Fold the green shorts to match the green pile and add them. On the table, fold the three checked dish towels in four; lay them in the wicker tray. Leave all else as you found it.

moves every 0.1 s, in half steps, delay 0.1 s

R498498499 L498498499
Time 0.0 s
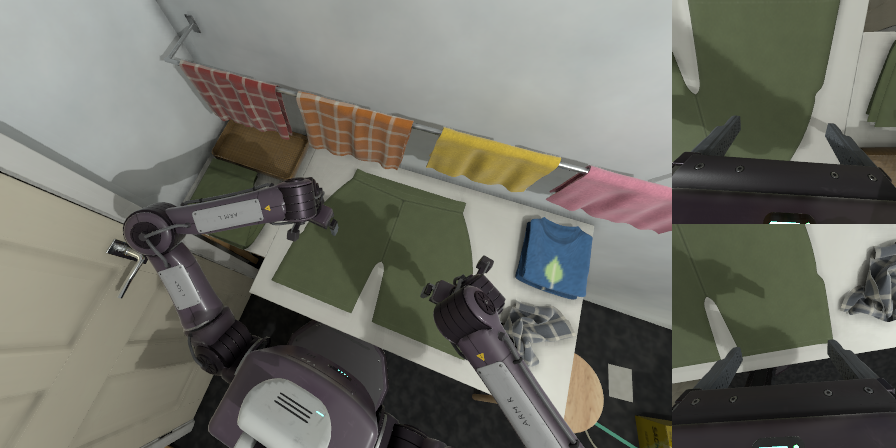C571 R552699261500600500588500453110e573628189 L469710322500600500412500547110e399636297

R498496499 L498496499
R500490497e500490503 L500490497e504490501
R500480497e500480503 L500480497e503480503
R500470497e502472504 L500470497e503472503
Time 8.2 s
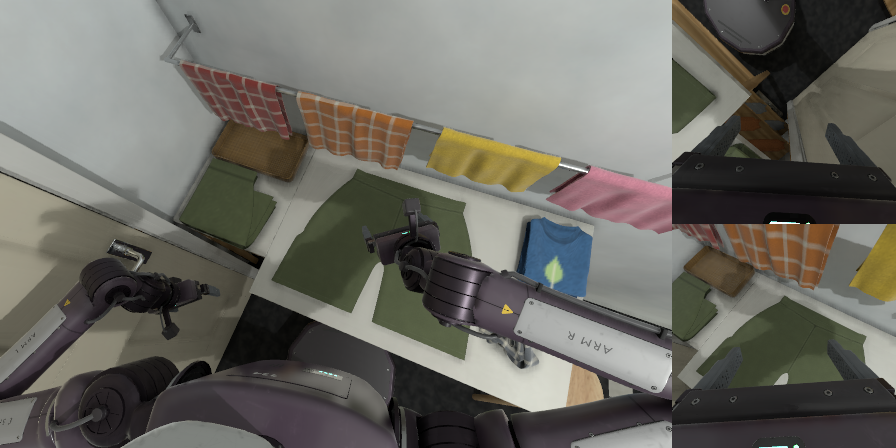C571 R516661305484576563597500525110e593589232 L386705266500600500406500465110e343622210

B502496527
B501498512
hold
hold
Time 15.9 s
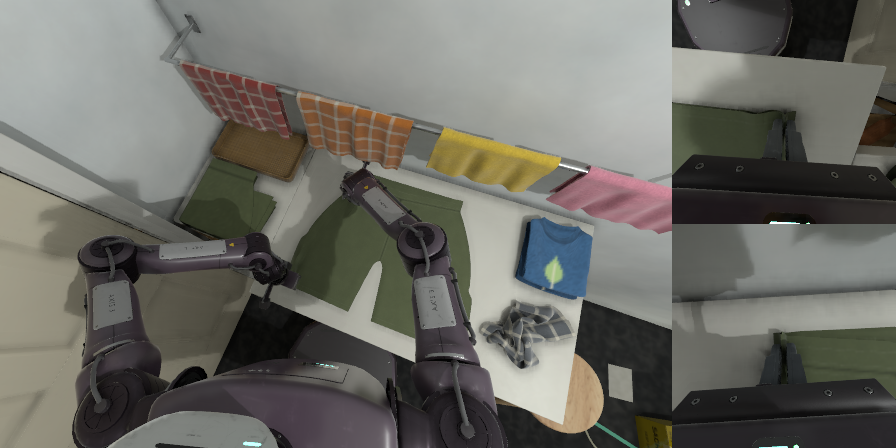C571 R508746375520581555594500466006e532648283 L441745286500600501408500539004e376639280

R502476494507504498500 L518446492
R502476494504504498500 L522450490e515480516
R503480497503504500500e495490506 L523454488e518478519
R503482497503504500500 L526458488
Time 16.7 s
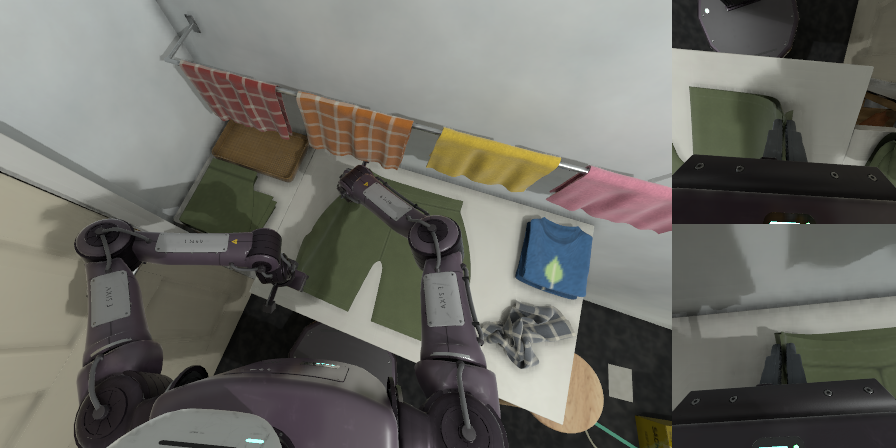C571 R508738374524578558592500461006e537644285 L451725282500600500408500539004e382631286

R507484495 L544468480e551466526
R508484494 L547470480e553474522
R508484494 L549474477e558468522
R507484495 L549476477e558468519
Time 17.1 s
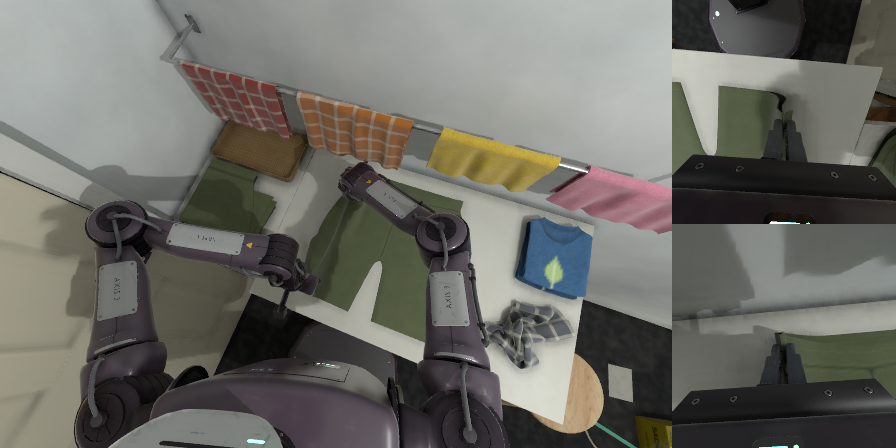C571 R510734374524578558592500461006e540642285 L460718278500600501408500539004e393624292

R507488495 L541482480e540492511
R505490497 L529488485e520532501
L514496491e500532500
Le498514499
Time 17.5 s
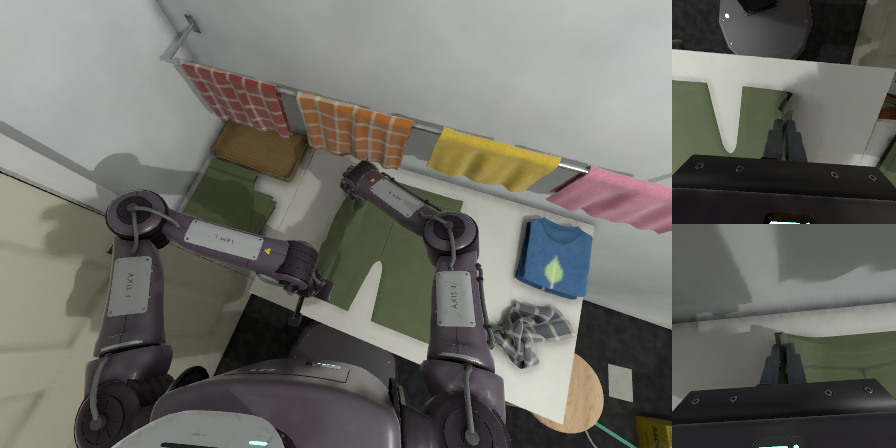C571 R511732373524578558592500461006e542640285 L469714274500600500408500539004e403623294

hold
hold
hold
hold
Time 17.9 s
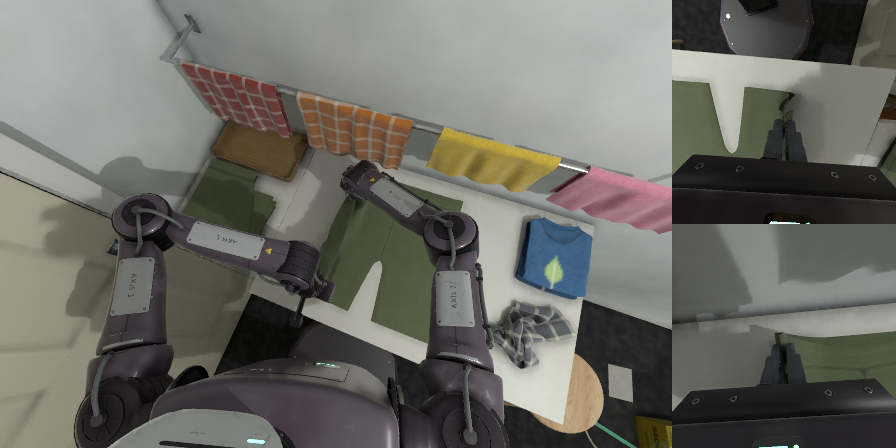C571 R511732373524578558592500461006e542640285 L469714274500600500408500539004e403625294

hold
R498498499 L498500499
hold
hold
hold
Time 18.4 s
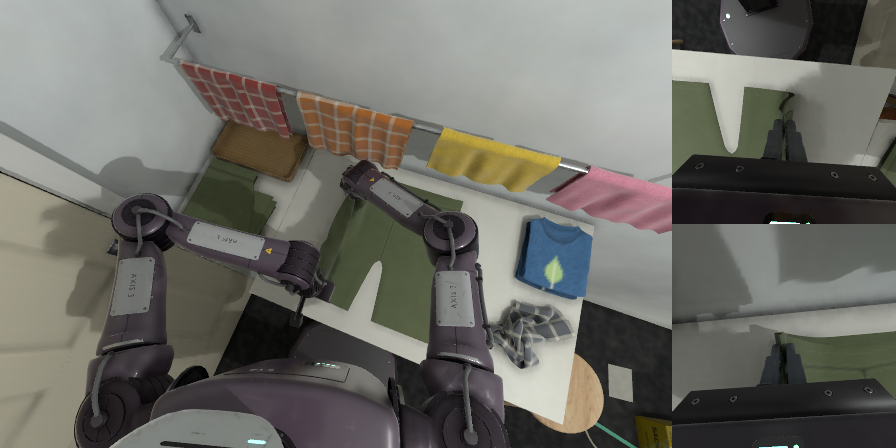C571 R511732373524578558592500461006e542640285 L469714274500600500408500539004e403625294

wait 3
B499497500
B496489500
B492477500
B488466500
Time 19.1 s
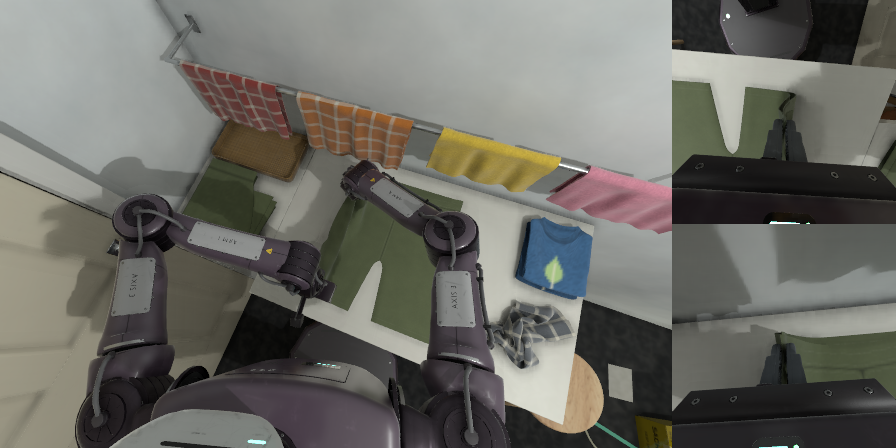C571 R512732373524578558592500461006e544640284 L470714274500600500408500539004e405625293

B484456499
B482449499
B480444499
B480442500
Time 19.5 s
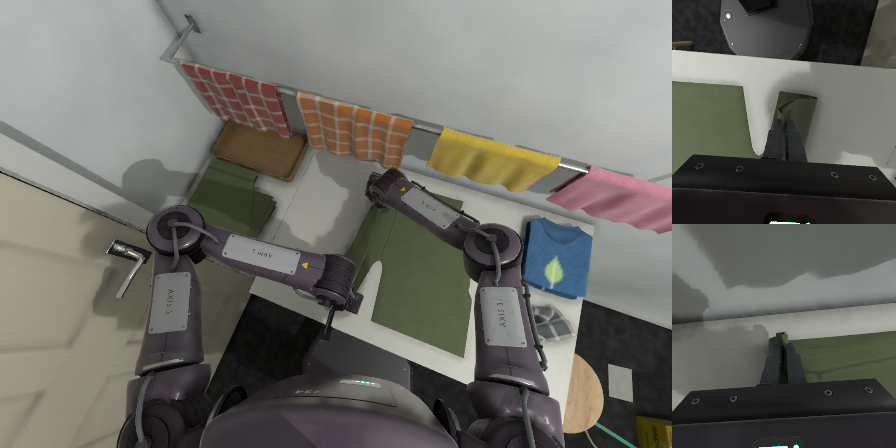C571 R531732365524578558592500461006e563640277 L490714266500600500408500539004e424625286

B480444500
B481448499
B483454499
R497498497501500498500 B487462500
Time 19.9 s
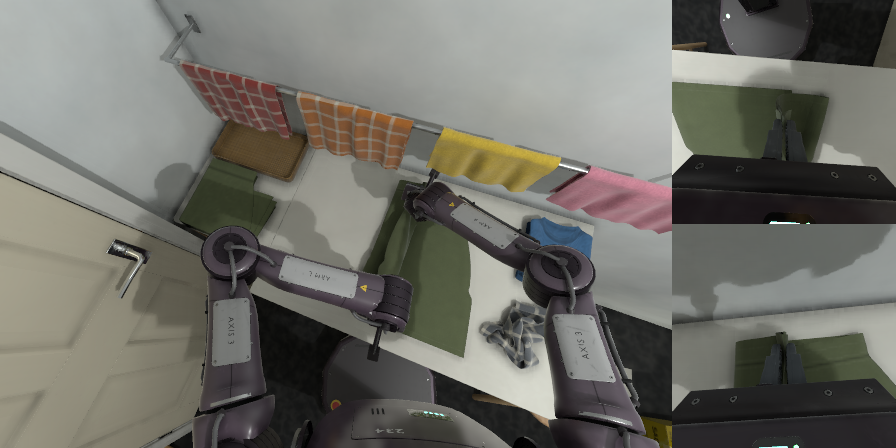C571 R556732354524578558592500461006e587640266 L514714256500600500408500539004e448625276

B490471500
B494483500
hold
hold
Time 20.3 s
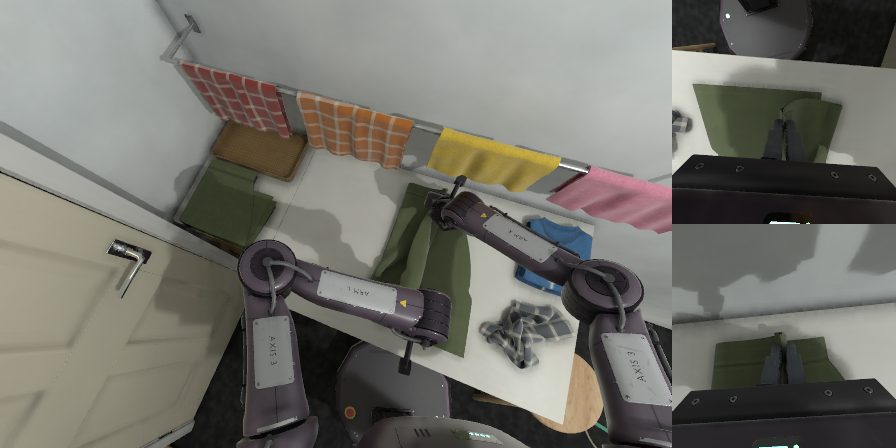C571 R570732349524578558592500461006e599640261 L528714250499600500408499539004e460625270

hold
hold
hold
hold
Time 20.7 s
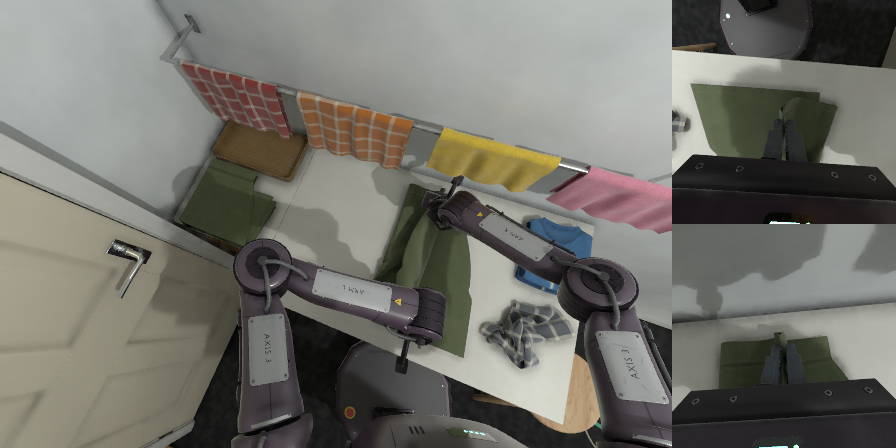C571 R568732349525578558592500461006e599640261 L526714251500600500408500539004e460625271

hold
hold
hold
hold
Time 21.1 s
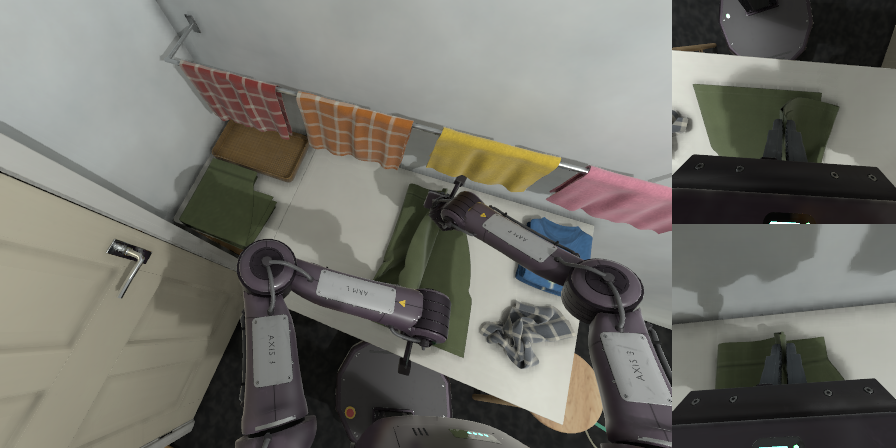C571 R569732349525578558592500461006e600640261 L527714250500600500408500539004e461625271

hold
hold
hold
hold
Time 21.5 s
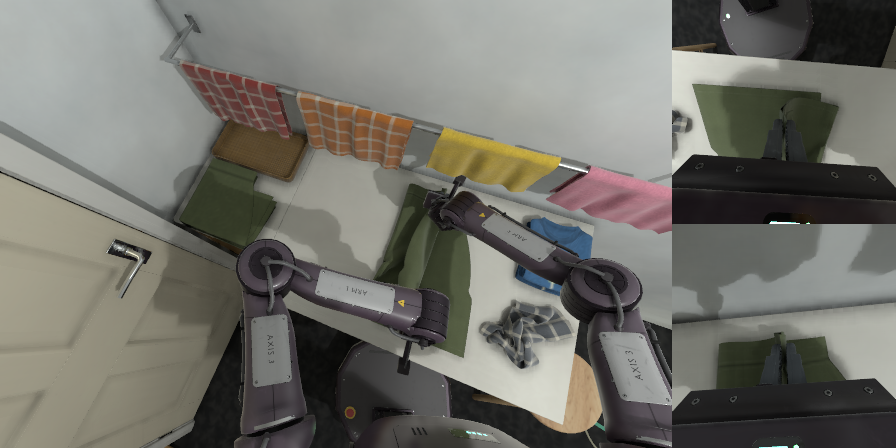C571 R569732349525578558592500461006e599640261 L527714250500600500408500539004e461625270

hold
R503498497 L512504492e505534497
R503500497 L526510488e518558495
R504504495 L537518485e531556495
R504506495 L543522484500500500500e538544496
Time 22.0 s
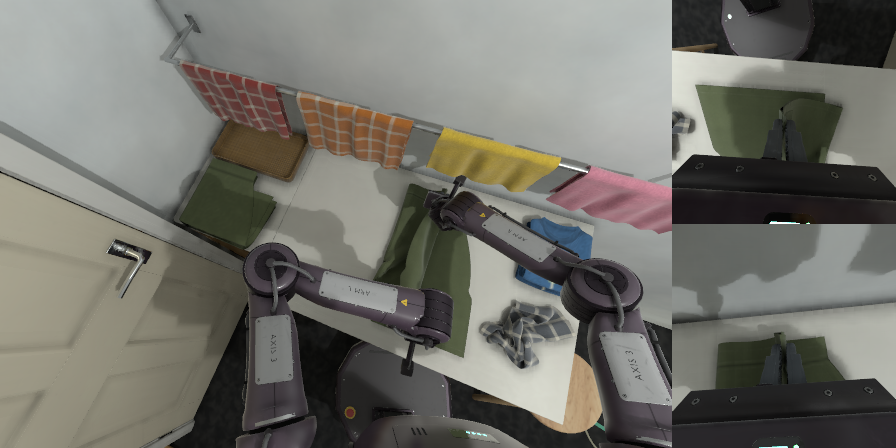C571 R569732349525578558592500461006e600640261 L529716249500600500408500539004e463631270

R504506495 L544526483498500499500e539536494
R504508495 L544526483e538532493
R503508497 L541528480e539530492
R501508496 L538528480e539530489
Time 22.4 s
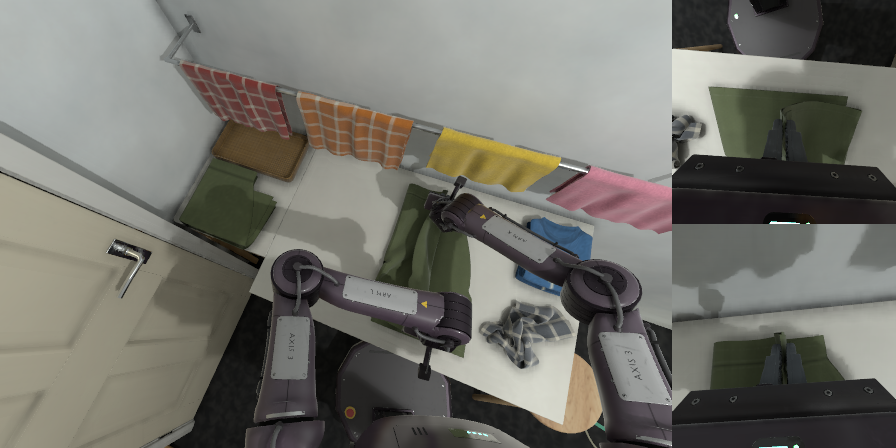C571 R570734349525578558592500461006e600641261 L539721246500600499408500539004e472640269

R501508496 L536528481e537528488
R501510496 L534530482503498500500
R503512497 L533532484e538510493
R503512497 L532534485500500500500e533508492
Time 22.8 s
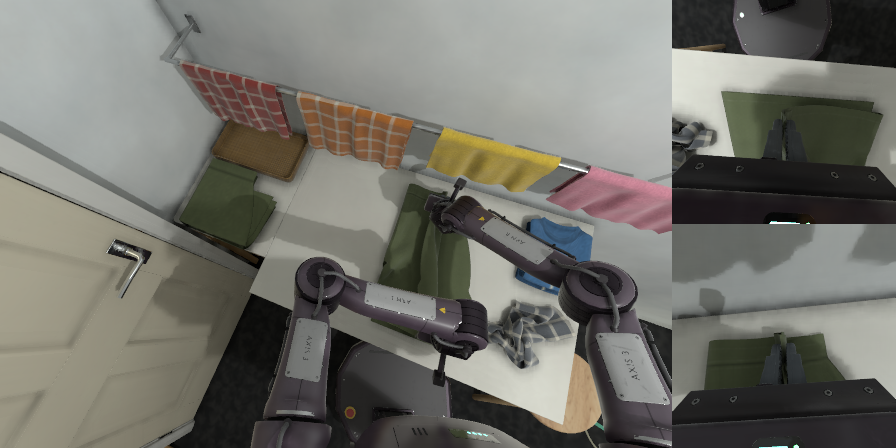C571 R570737348525578558592500461006e599642260 L548728242500600500408500538004e481646266

R503512497 L530538487e528514490
R503512497 L527540487
R503516497 L525542487
R504516498 L523542488
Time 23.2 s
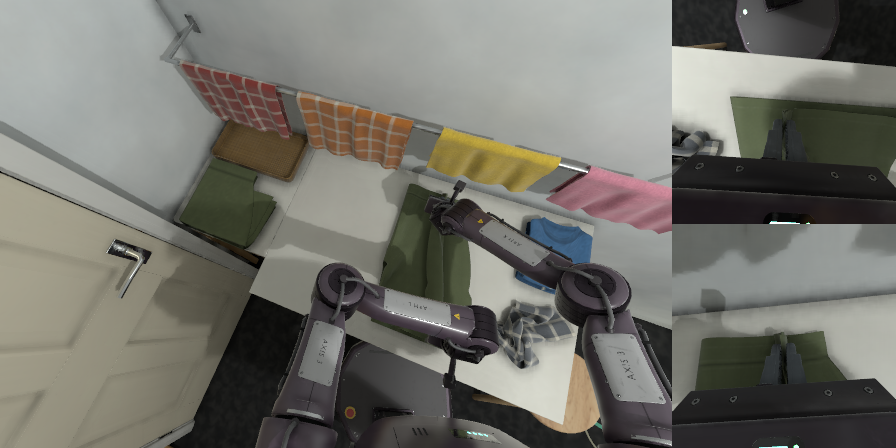C571 R571740348525578558592500461006e598644260 L555737240499600500408500538004e489649264

R501512498 L519534490
R501506498 L512522492
L504512495
R498502499
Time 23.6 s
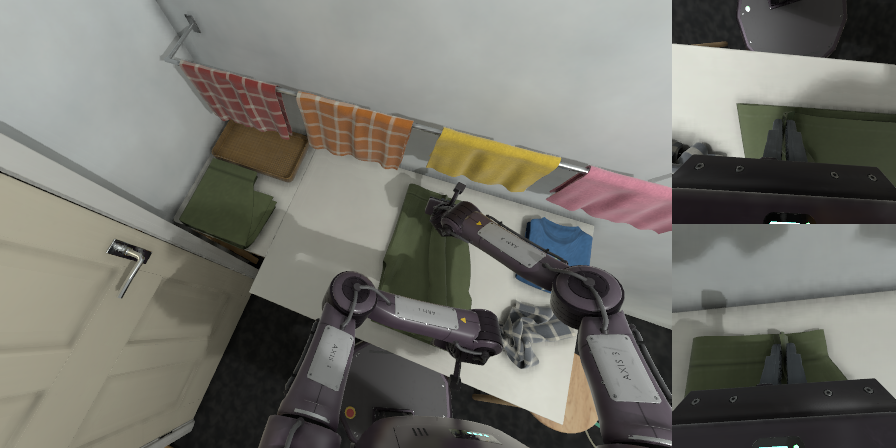C571 R572743348525578558592500461006e597646259 L559745238499600500408499538004e494653260

hold
hold
R498498499500500500518 L500500497500500500520
hold
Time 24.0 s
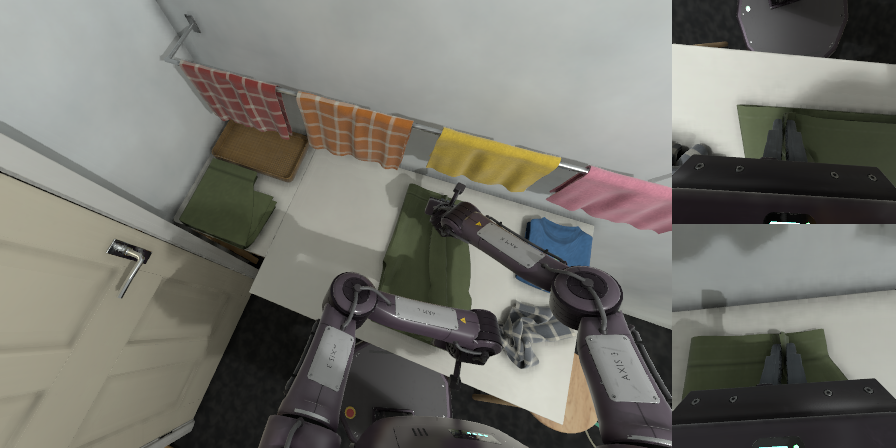C571 R572744348525578558592500461006e597646259 L559745238500600500408500538004e494653260

hold
L497500497
hold
hold
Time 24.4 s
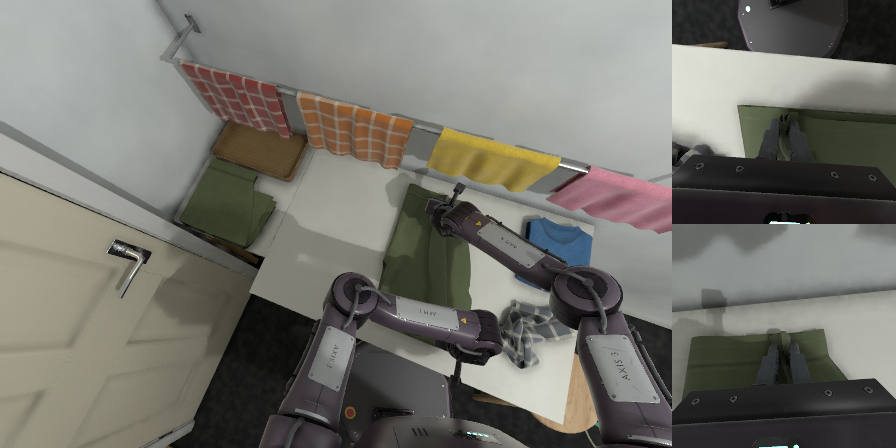C571 R572744348525578558592500461020e597646259 L559745238499600500408499538019e494653260

R498498496
hold
hold
hold
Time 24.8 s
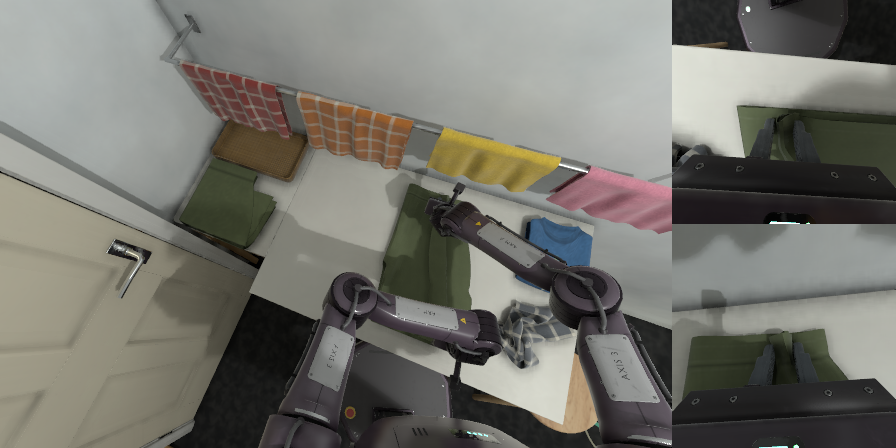C571 R572744348525578558592500461024e597646259 L559745238500600500408500538024e494653260

hold
hold
hold
L497498500
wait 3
R508498494 L508498494498500496500
R516498490 L516498490495500490500
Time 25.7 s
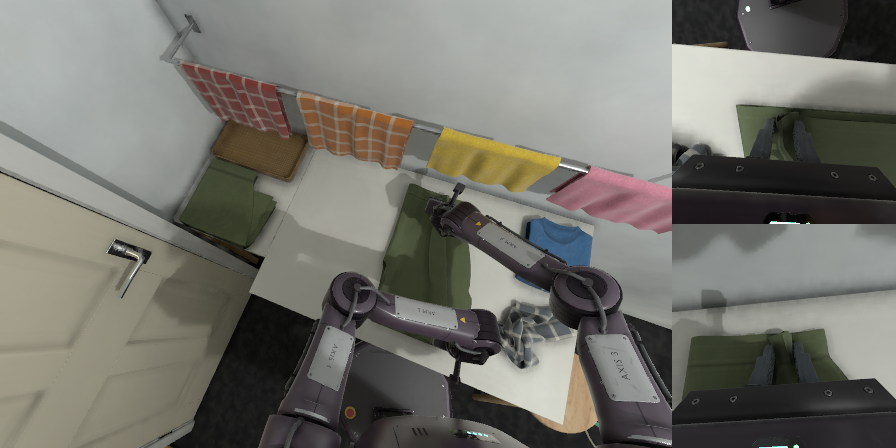C571 R572744348525578558592500461024e597646259 L559745238500600500408500538024e493653260

R525498487 L525498487495500488500
R530500484 L529500485495502485500
R536500483 L533500484493502483500
R540498482e530490497 L536498481493500483500
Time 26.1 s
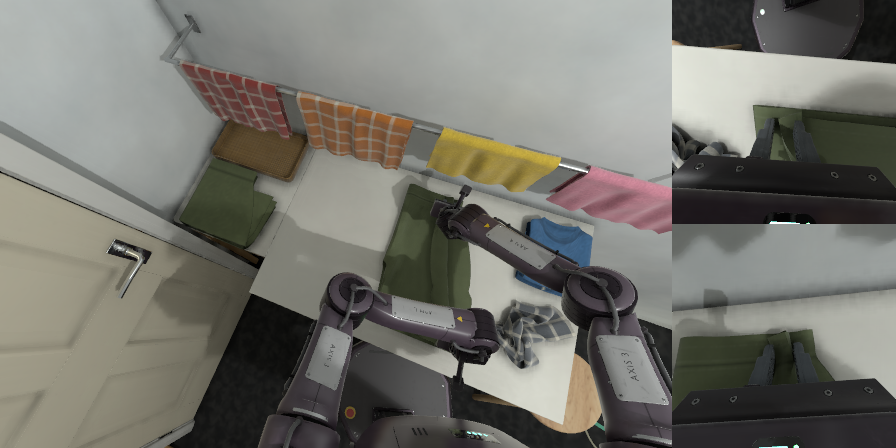C571 R577744346524578558592500461024e603645258 L564745236508600496408509539024e492654260

R541498480 L540496479495500485500e500504497
R541498480 L541498480495500485500e503504497
R536498483 L536498483493500483500
R527498487500500500505 L525496487493500486505
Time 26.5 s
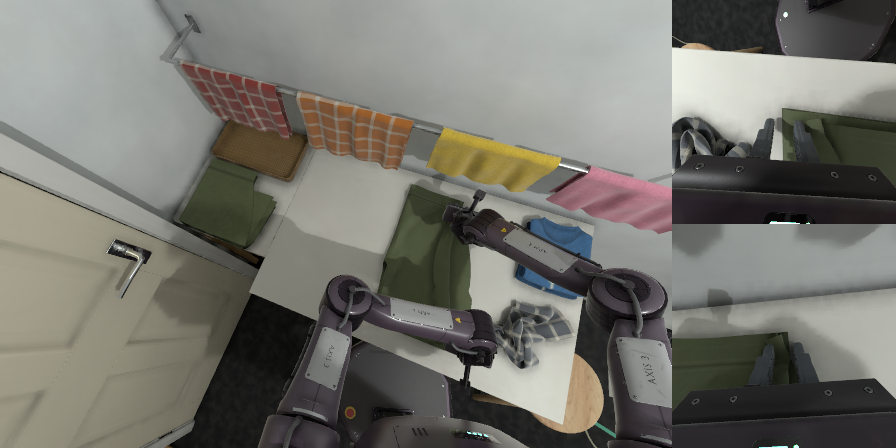C571 R586744342524578558592500461024e611643257 L573745232520598492410522538024e491656259

R513492488 L512492495495500490500
R501484487500500500511 L505484504500500494511
R492468482 L501470508
R488454474498500499506 L496460510500500500513
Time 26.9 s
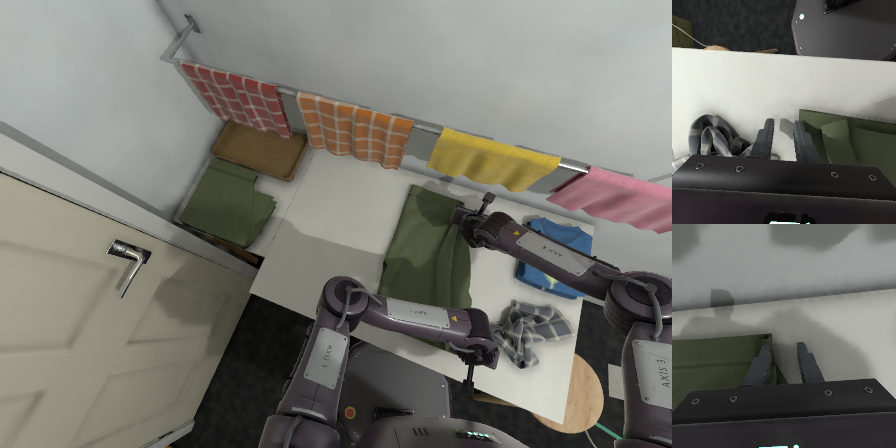C571 R590742340524578558592501461035e616641255 L577743231527596488412530537028e489657259

R484440467e524470497 L492450515
R481434464501500498503 L490444518500500500503
R484444470 L487452515
R487460478e516502490 L488466514
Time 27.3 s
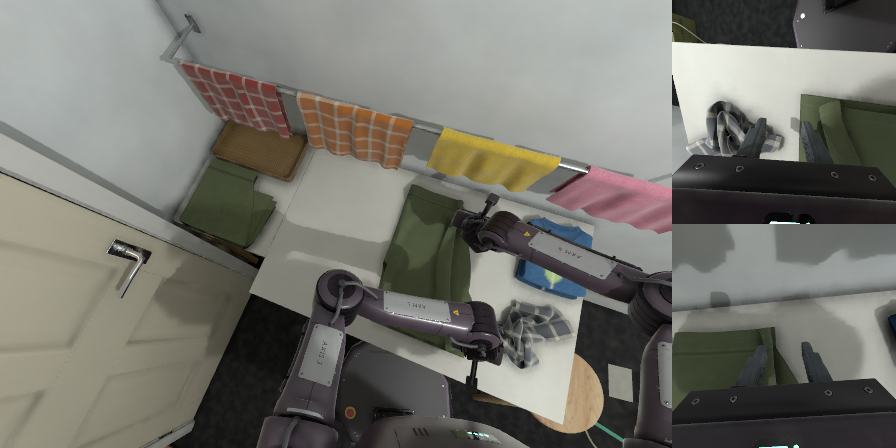C571 R587730333524578558592500461044e623635254 L576733235527595488412530537044e487652262

R494480489e509510492 L492482506e498484509
R498494496
hold
hold
